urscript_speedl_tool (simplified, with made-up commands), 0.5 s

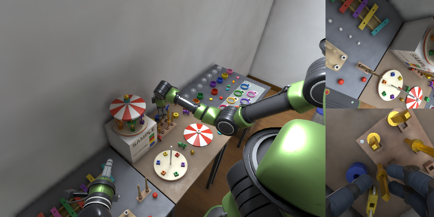R -13 869 841, 2 100 -7, 28 -7 -96, 17, tips 0 -18 145, 12 16 146, -12 16 146. L -175 597 276, -20 81 55, 16 -52 84, 126, tips 0 75 145, 12 -74 147, -12 -74 147. Base. Camera 934, 0 70 72, 100 0 0

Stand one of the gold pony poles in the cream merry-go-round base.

right: speedl(in_tool([0.000, 0.000, 0.008, 0.01, 0.00, 0.02]), a=5)
right: rq_move(235)
right: set_thumb([0.000, 0.011, 0.001])
right: set_index([0.000, -0.010, 0.000])
right: set_middle([0.000, -0.010, 0.000])
left: speedl(in_tool([0.000, 0.000, 0.000, 0.00, 0.00, 0.00]), a=5)
left: rq_move(0)
left: set_thumb([0.000, 0.000, 0.000])
left: set_index([0.000, 0.000, 0.000])
left: set_middle([0.000, 0.000, 0.000])
set_base([0.000, 0.000, 0.000])
